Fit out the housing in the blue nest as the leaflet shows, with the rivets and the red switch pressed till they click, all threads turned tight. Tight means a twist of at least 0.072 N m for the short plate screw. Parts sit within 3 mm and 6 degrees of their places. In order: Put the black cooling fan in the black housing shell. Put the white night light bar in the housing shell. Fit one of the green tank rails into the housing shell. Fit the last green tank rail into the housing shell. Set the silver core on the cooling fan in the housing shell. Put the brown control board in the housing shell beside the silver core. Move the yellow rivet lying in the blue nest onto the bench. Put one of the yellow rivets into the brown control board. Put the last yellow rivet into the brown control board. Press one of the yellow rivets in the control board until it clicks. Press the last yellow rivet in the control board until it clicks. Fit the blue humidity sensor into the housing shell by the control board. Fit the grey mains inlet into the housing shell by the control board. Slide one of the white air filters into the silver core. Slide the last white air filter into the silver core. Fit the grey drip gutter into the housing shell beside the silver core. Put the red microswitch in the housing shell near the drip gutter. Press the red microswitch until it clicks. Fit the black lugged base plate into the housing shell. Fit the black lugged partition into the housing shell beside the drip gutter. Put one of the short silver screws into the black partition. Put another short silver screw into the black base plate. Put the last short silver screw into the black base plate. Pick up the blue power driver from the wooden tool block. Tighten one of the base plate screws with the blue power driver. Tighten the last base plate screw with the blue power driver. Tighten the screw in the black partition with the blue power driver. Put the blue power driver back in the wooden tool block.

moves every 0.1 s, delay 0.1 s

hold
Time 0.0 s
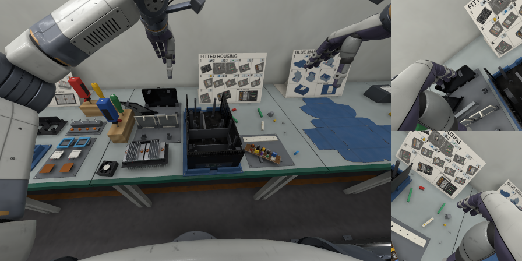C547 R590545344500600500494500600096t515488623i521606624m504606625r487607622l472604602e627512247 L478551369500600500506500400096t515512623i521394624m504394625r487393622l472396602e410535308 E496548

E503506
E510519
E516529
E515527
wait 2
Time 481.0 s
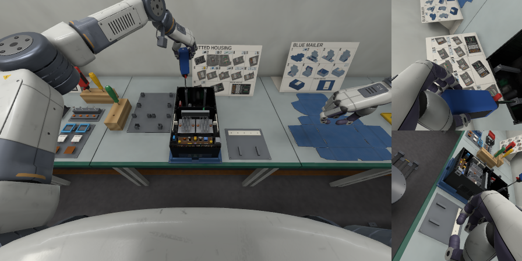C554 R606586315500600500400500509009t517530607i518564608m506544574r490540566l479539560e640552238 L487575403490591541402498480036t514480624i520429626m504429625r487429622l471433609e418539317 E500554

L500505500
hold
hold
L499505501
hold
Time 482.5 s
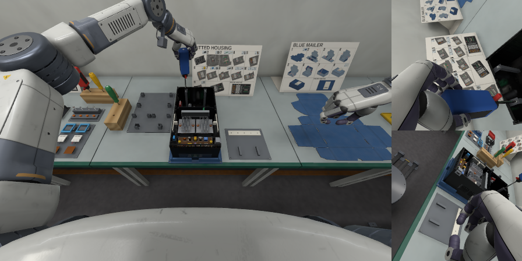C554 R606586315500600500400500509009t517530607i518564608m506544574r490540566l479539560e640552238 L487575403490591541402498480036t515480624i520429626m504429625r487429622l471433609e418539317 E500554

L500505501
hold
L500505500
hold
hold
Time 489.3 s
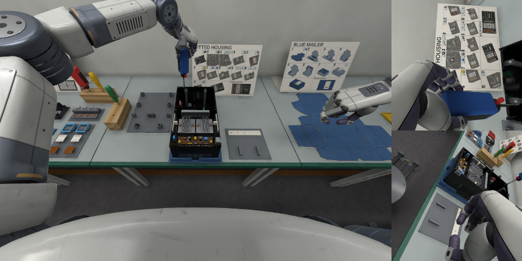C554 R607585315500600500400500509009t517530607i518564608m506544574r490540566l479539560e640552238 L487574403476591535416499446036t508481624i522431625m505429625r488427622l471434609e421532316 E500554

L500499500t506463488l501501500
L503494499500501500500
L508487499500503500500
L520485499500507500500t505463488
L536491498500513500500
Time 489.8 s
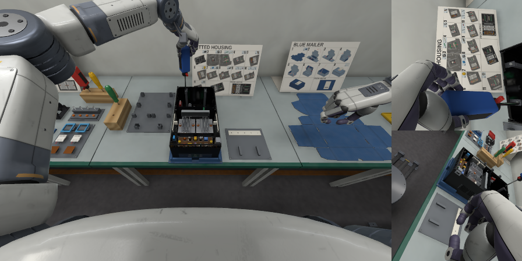C554 R607585315500600500400500509009t517530607i518564608m506544574r490540566l479539560e640552238 L489571403477591535414498448036t511481624i522431625m505429625r488428622l472434609e422531316 E500554

L547497497500517500500t506463488r499506498
L550500498500519500500e537507507
L542500499501516500500
L531502498501512500500
L518502498500507500500t505462487r500504499l500499500
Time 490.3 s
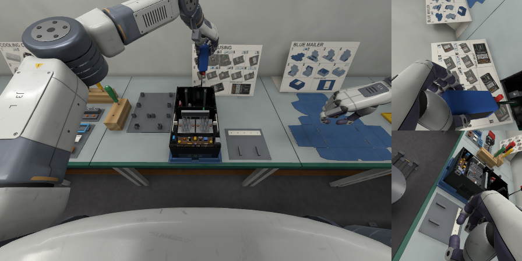C554 R606586315500600500400500509009t517530607i518564608m506544574r490540566l479539560e640552238 L510571403487591540404498473036t513481625i522430625m505430625r488429621l472435609e437534319 E500554

hold
hold
hold
Li499520494l501501500
L500499500501500500500
L501500501
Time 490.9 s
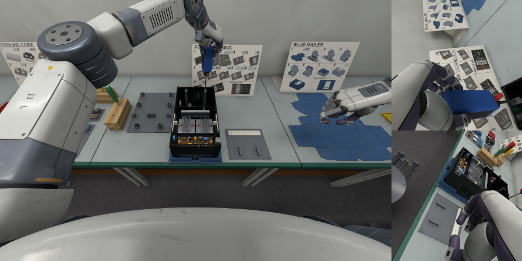C554 R606586315500600500400500509009t517530607i518564608m506544574r490540566l479539560e640552238 L514571402489591540403498477036t515480624i522430626m505429625r488429621l472434609e441536320 E500554

L501500503
L501500504
L502500504
hold
hold
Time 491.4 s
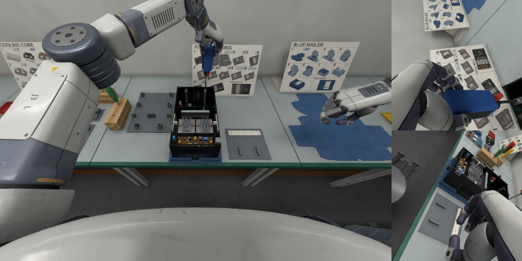C554 R607586315500600500400500509009t517530607i518564608m506544574r490540566l479539560e640552238 L514572404489591541403498478036t515480624i522430626m505429625r488429621l473435609e443537320 E500554

hold
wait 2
L499499499
L499500499
L499500498
hold
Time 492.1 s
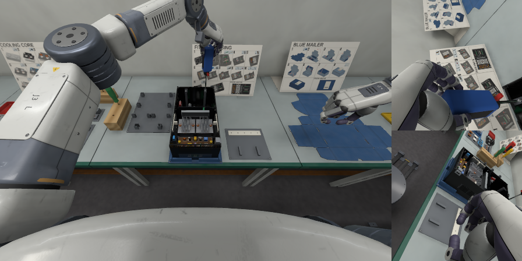C554 R606586315500600500400500509009t517530607i518564608m506544574r490540566l479539560e640552238 L514572404489591541403498477036t515480624i522430626m505429625r488429621l473435609e443537320 E500554

hold
L500499499
L500500499
hold
L500501500
L500501500t504463487i498520494r500503500
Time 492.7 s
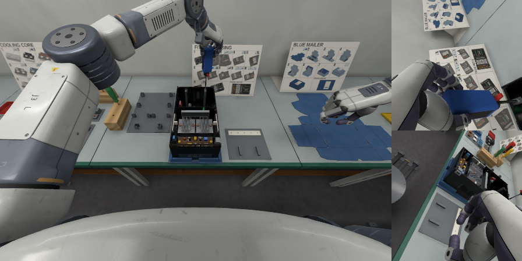C554 R606586315500600500400500509009t517530607i518564608m506544574r490540566l479539560e640552238 L514573404489591541403498478036t515480624i522430626m505429625r488429621l473435609e442537320 E500554

L500501500
L500501499
Lr500504499
hold
hold
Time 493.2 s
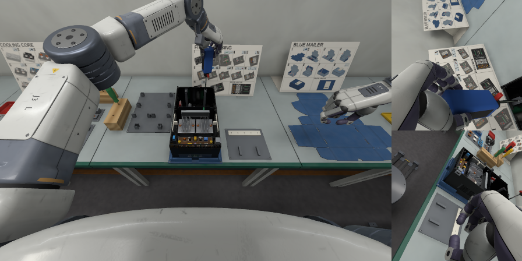C554 R606586315500600500400500509009t517530607i518564608m506544574r490540566l479539560e640552238 L514574404489591541403498477036t516480624i521429626m505429625r488430622l473435609e442537320 E500554

L500501500
L501503500
L500504500
L500505500
L500506501
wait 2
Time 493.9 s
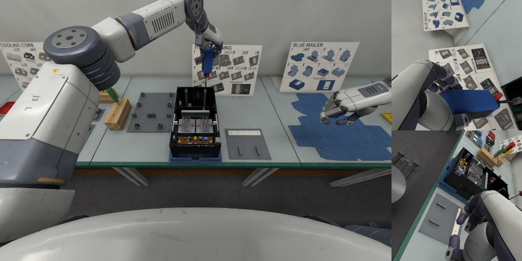C554 R607585315500600500400500509009t517530607i518564608m506544574r490540566l479539560e640552238 L514574404489590541403498477036t516480624i521429626m505430625r488430622l473435609e442538321 E500554

hold
hold
hold
Lt502464488
hold
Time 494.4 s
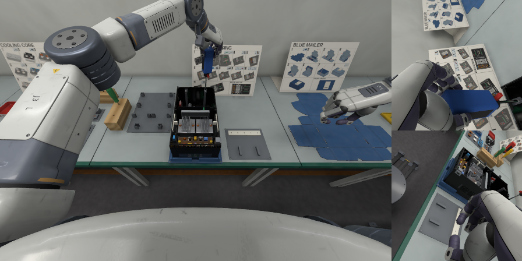C554 R607586315500600500400500509009t517530607i518564608m506544574r490540566l479539560e640552238 L514574404489590541403498477036t516480624i521429626m505429625r488430622l473435609e442538321 E500554

hold
hold
L500505500
hold
hold
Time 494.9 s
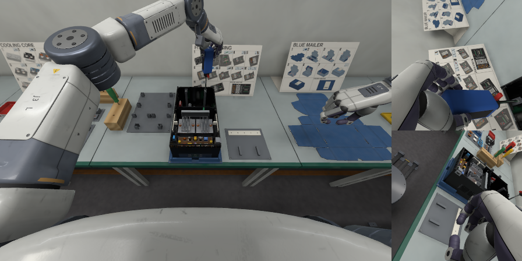C554 R607585315500600500400500509009t517530607i518564608m506544574r490540566l479539560e640552238 L514574404489590541403498477036t516480624i521429626m505429625r488430622l473435609e442538321 E500554

hold
hold
L499506501
hold
hold
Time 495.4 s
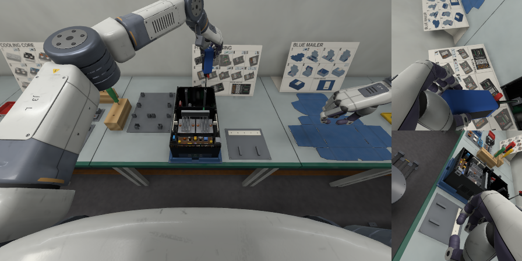C554 R607585315500600500400500509009t517530607i518564608m506544574r490540566l479539560e640552238 L514574404489590541403498477036t516480624i521429626m505429625r488430622l473435609e442538321 E500554

hold
hold
hold
hold
hold
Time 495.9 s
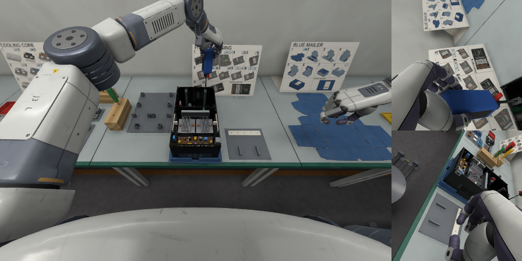C554 R607585315500600500400500509009t517530607i518564608m506544574r490540566l479539560e640552238 L514574404489590541403498477036t516480624i521429626m504429625r488430622l473435609e442538321 E500554

hold
hold
L500505500
hold
hold
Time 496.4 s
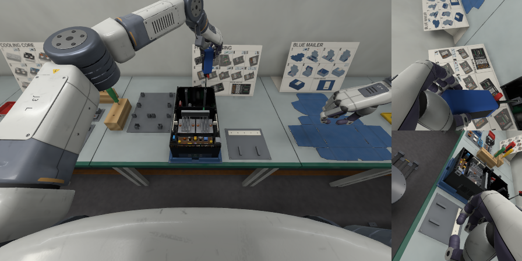C554 R607585315500600500400500509009t517530607i518564608m506544574r490540566l479539560e640552238 L514574404489590541403498477036t516480624i521429626m504429625r488430622l473435609e442538321 E500554

hold
hold
hold
hold
L500505501
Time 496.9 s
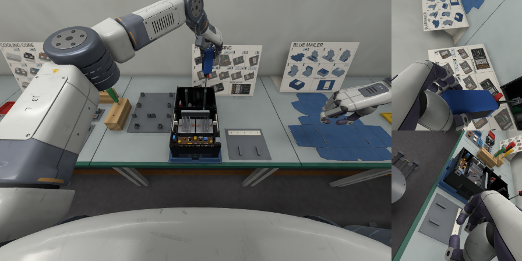C554 R607585315500600500400500509009t517530607i518564608m506544574r490540566l479539560e640552238 L514574404489590541403498477036t516480624i521429626m504429625r488430622l473435609e442538321 E500554

hold
hold
L500506500
hold
hold
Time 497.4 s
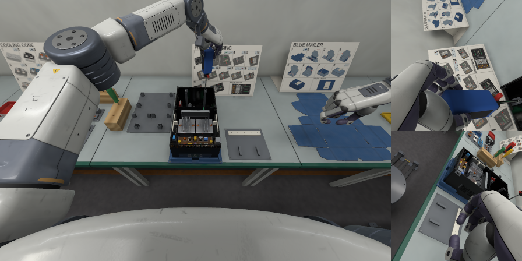C554 R607585315500600500400500509009t517530607i518564608m506544574r490540566l479539560e640552238 L514574404489590541403498477036t516480624i521429626m504429625r488430622l473435609e442538321 E500554

hold
hold
hold
hold
hold
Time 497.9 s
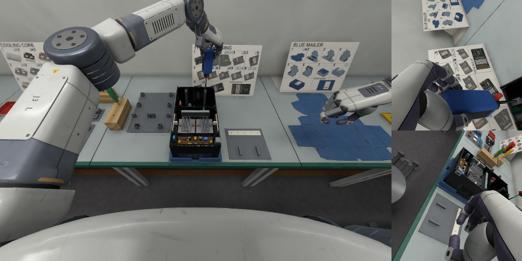C554 R607585315500600500400500509009t517530607i518564608m506544574r490540566l479539560e640552238 L514574404489590542403498477036t516480624i521429626m504429625r488430622l473435609e442538321 E500554

hold
hold
hold
hold
hold
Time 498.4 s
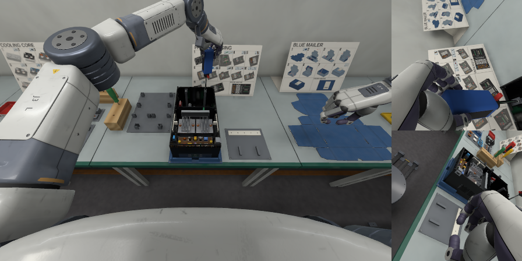C554 R607585315500600500400500509009t517530607i518564608m506544574r490540566l479539560e640552238 L514574404489590541403498477036t516480624i521429626m504429625r488430622l473435609e442538321 E500554

hold
hold
hold
hold
hold
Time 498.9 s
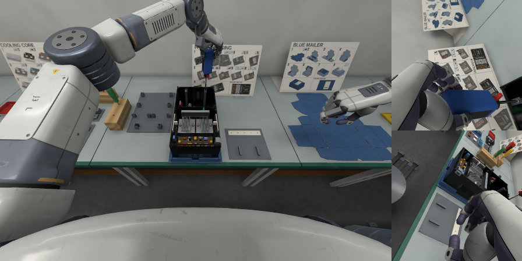C554 R607585315500600500400500509009t517530607i518564608m506544574r490540566l479539560e640552238 L514575404489590541403498477036t516480624i521429626m504429625r488430622l473435609e442538321 E500554

hold
Lt501464488m500511496l502500500
L500506500
hold
L499505500
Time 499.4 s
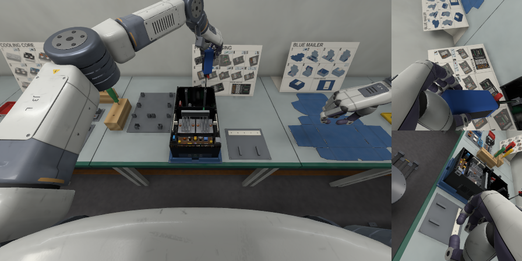C554 R607585315500600500400500509009t517530607i518564608m506544574r490540566l479539560e640552238 L514575404489590541403498477036t515480624i521429626m504429625r488430622l473434609e442538321 E500554

hold
L499505501
hold
hold
Lt502464488r501503500l500501499
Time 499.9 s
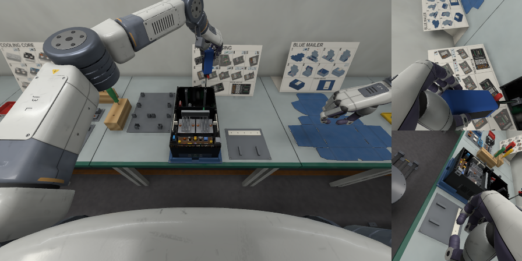C554 R607585315500600500400500509009t517530607i518564608m506544574r490540566l479539560e640552238 L514575403489590542403499478036t515480624i521429626m504429625r488430622l473434609e441538321 E500554

hold
hold
hold
hold
hold
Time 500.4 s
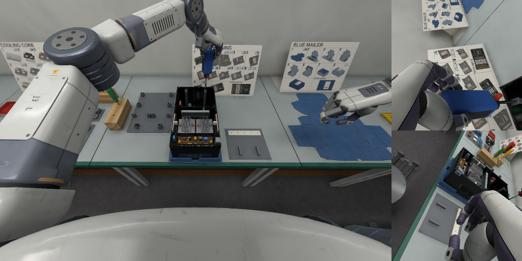C554 R607585315500600500400500509009t517530607i518564608m506544574r490540566l479539560e640552238 L514575403489590541403498477036t515480624i521429626m504430625r488430622l473435609e441538321 E500554

hold
Lr500504499
hold
Li500523493l500500501
L500505500
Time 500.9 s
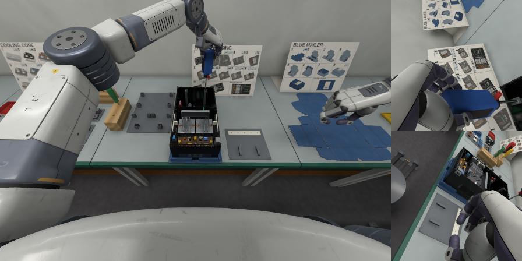C554 R607585315500600500400500509009t517530607i518564608m506544574r490540566l479539560e640552238 L514575404489590541403498477035t518479624i520428626m504430625r488431622l473435608e442538321 E500554

Lt496465488
hold
hold
Lt494466488r500502500l500499500
hold
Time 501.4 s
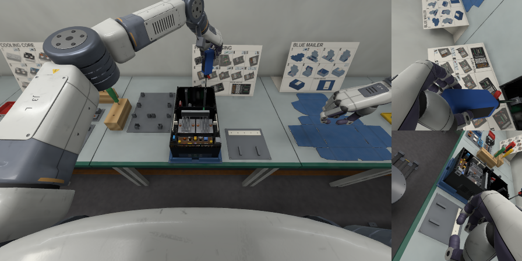C554 R607585315500600500400500509009t517530607i518564608m506544574r490540566l479539560e640552238 L514575404488590541403498476035t521478624i520427626m504430625r488432621l473435609e442538321 E500554

Lt491467489i501526492r500502500
hold
Lt489468489r500503500l500501500
hold
Lt488467489
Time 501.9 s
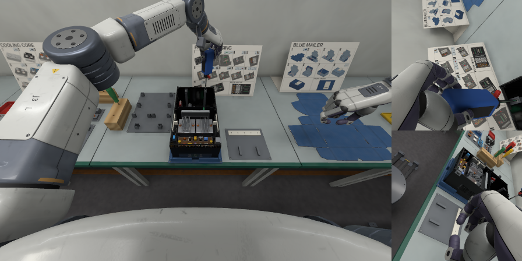C554 R607585315500600500400500509009t517530607i518564608m506544574r490540566l479539560e640552238 L514575404488590541403498475035t521478624i520426626m503430625r487433622l473435609e442538321 E500554

Lt487467489r501504499
hold
Lt486467488l500499500
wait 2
L501504500500499500500
L501503500500495499500
L501503500500493499500
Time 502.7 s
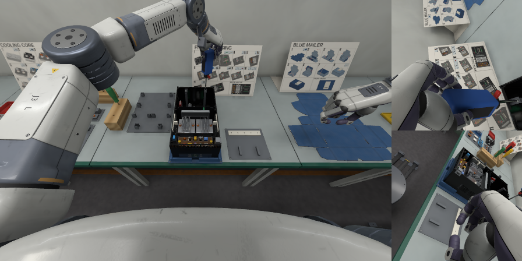C554 R607585315500600500400500509009t517530607i518564608m506544574r490540566l479539560e640552238 L514575403486590541404498472035t520478624i520427626m503430625r488433622l473434609e442538321 E500554

L501501500500493499500
L501500500501493500500
L501500500501492500500t489466488i501523493l500501500
L500499500500491500500e504491498
L500498500500491500500
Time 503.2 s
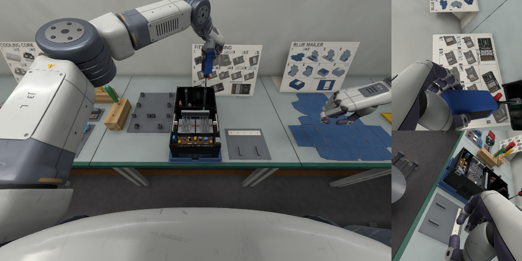C554 R606585315500600500400500509009t517530607i518564608m506544574r490540566l479539560e640552238 L514575403481590539410500457036t514480624i522429626m504430625r488431623l473434609e442535320 E500554

L501498500500491500500i499520494r500506498
L501498500500492501500
L500497500500495501500t496463488i499517495m500510497r500506498l500500499
L499496499r500505499
Lt498463487l500501500
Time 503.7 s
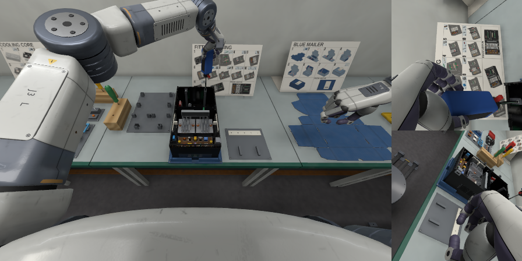C554 R606585315500600500400500509009t517530607i518564608m506544574r490540566l479539560e640552238 L515575403476590536416500446036t510481624i523431625m504430625r488430622l472434609e444532319 E500554

L500495498
L500496498499500501500t500463488
hold
Lt505463488r500507498
hold
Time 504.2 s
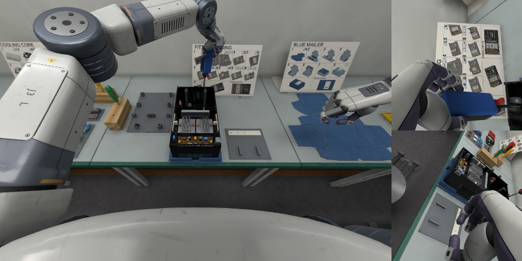C554 R606585315500600500400500509009t517530607i518564608m506544574r490540566l479539560e640552238 L515574403476590536416499446036t508481624i523432625m504429625r488428623l471434610e445531319 E500554

Lt506463488i498516495
L498494497500501500500
L496487494500502500500
L488485485500505500500t505463488i499517495r500506499l501500500
L479490472500509500500e455488494
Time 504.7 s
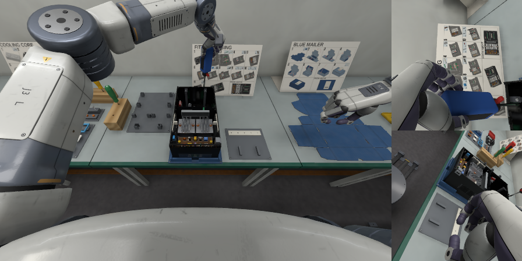C554 R606585315500600500400500509009t517530607i518564608m506544574r490540566l479539560e640552238 L514571402476590536415499447036t510481624i522431625m504429625r488428622l471434609e444530319 E500554

L469496463500512500500t506463488i499518495e441491491
L465499458500514500500e438495487
L466499458500515500500e441499484
L469499459500514500500e447502483
L475500466499512500500e459504485
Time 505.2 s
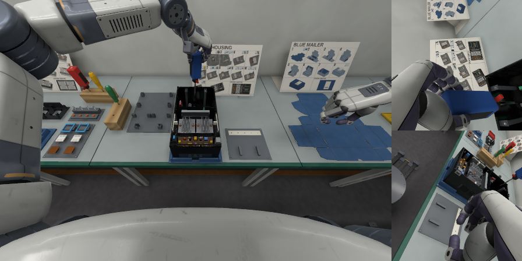C554 R607585315500600500400500509009t517530607i518564608m506544574r490540566l479539560e640552238 L499570384485590541406499467036t513481624i522430626m504430625r488429622l472434609e418527314 E500554

L481503475499509500500t505463487i499519494e470505488
L488503485
hold
L499500498
hold
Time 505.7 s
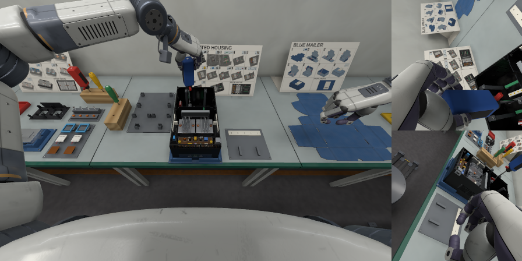C554 R607586315500600500400500509009t517530607i518564608m506544574r490540566l479539560e640552238 L492571375489590542403499477036t516480624i521429626m504430625r488430622l472434609e404529309 E500554

hold
L500501502
L500503504500501500500
L500503503
hold
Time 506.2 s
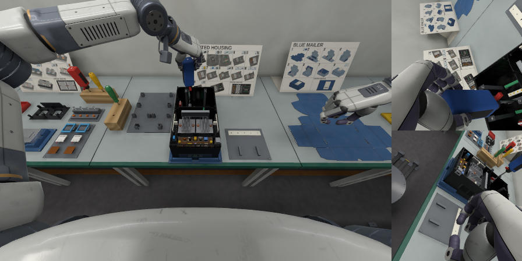C554 R607586315500600500400500509009t517530607i518564608m506544574r490540566l479539560e640552238 L492572376490590542403499477036t516480624i521429626m504430625r488430622l472434609e404529309 E500554

hold
hold
Lt501464488i499521494r499505499
L500499500
hold
L500500501
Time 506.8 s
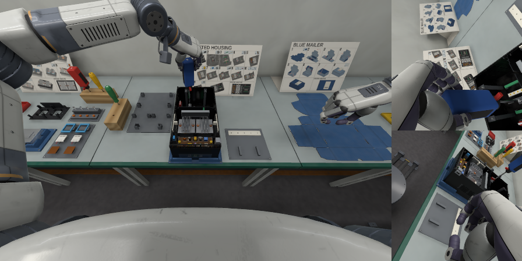C554 R607586315500600500400500509009t517530607i518564608m506544574r490540566l479539560e640552238 L492572376490590542403499478036t516480624i521429626m504430625r487430622l472434609e404530309 E500554

L501500501
hold
hold
L500500500
hold
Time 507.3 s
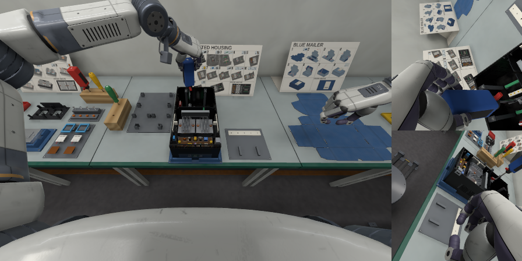C554 R606586315500600500400500509009t517530607i518564608m506544574r490540566l479539560e640552238 L493573376490590542403499478036t516480624i521429626m504430625r487431622l472434609e405530309 E500554

hold
L500500500
L500501499
L500502499
L500502499
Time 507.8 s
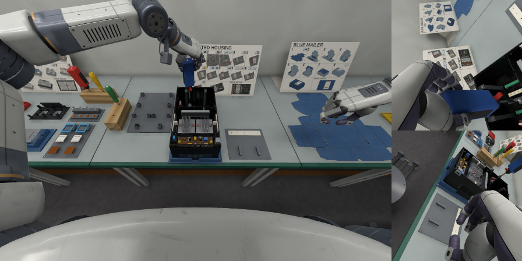C554 R606586315500600500400500509009t517530607i518564608m506544574r490540566l479539560e640552238 L493573377490590542403499478036t516480624i521429626m504430625r487431622l472434609e405530310 E500554

hold
hold
L499499500
L499496500
L500495499
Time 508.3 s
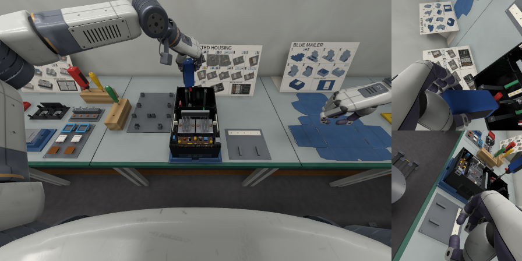C554 R606586315500600500400500509009t517530607i518564608m506544574r490540566l479539560e640552238 L492573376490590542403499478036t516480624i521429626m504430625r487431622l472434609e404530310 E500554

hold
L501497498
L500498498
hold
hold
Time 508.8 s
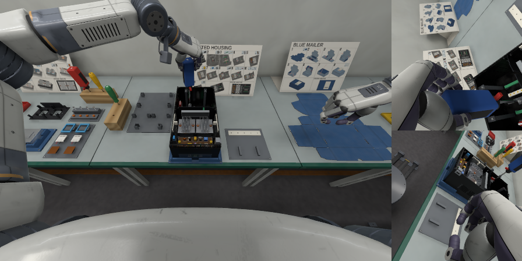C554 R606586315500600500400500509009t517530607i518564608m506544574r490540566l479539560e640552238 L492572376490590542403499478036t516480624i521429626m504430625r487431622l472434609e404530309 E500554

Lt500464488
L500499500
hold
L500500500
hold
hold
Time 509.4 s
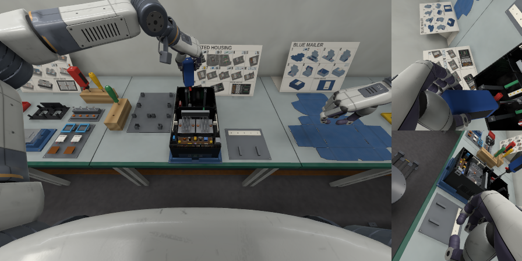C554 R606586315500600500400500509009t517530607i518564608m506544574r490540566l479539560e640552238 L492572376490590542403499478036t515480624i521429626m504430625r487430622l472434609e404530309 E500554

hold
L500500500
hold
hold
L500500499
L500501499
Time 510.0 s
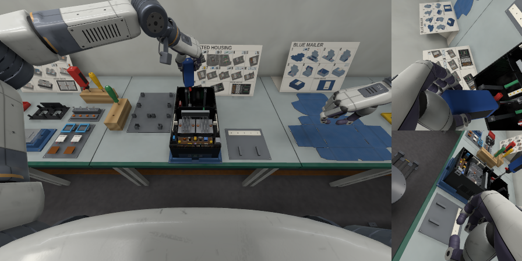C554 R607586315500600500400500509009t517530607i518564608m506544574r490540566l479539560e640552238 L492573376490590542403499478036t515480624i521429626m504430625r487430622l472434609e404530309 E500554

L500502499
hold
L500501499
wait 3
L500498500
L500495500r501506498
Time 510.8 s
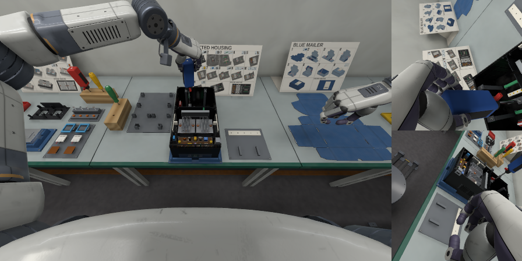C554 R606586315500600500400500509009t517530607i518564608m506544574r490540566l479539560e640552238 L492573376490590542403499478036t515480624i521429626m504430625r487430622l472434609e404531310 E500554

L500495500
L500496499
hold
hold
L501498499
